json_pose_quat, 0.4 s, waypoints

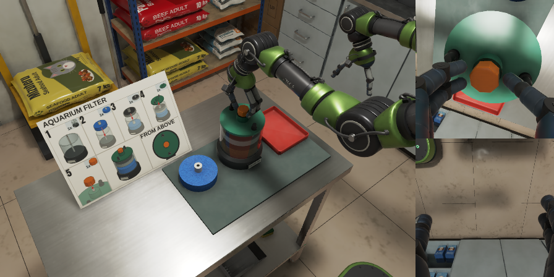R 606 -312 138, 0 0 -100, 100 0 0, 126, tips 0 -75 146, 12 74 147, -12 74 147. L 705 171 222, -17 -2 -98, 98 10 -17, 43, tips 0 31 145, 12 -29 146, -12 -29 146. Base. Camera 165 779 966, 51 -44 -74, -65 -76 0
{"right": {"position": [0.606, -0.312, 0.138], "rotation": [0.000, 0.707, 0.707, 0.000], "gripper": 0.126, "thumb": [0.000, -0.075, 0.146], "index": [0.012, 0.074, 0.147], "middle": [-0.012, 0.074, 0.147]}, "left": {"position": [0.705, 0.171, 0.222], "rotation": [0.059, -0.669, -0.738, 0.065], "gripper": 0.043, "thumb": [0.000, 0.031, 0.145], "index": [0.012, -0.029, 0.146], "middle": [-0.012, -0.029, 0.146]}, "base": [0.000, 0.000, 0.000]}

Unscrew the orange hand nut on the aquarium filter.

{"left": {"position": [0.704, 0.171, 0.223], "rotation": [0.061, -0.674, -0.734, 0.063], "gripper": 0.037, "thumb": [0.000, 0.027, 0.145], "index": [0.012, -0.025, 0.146], "middle": [-0.012, -0.025, 0.146]}}
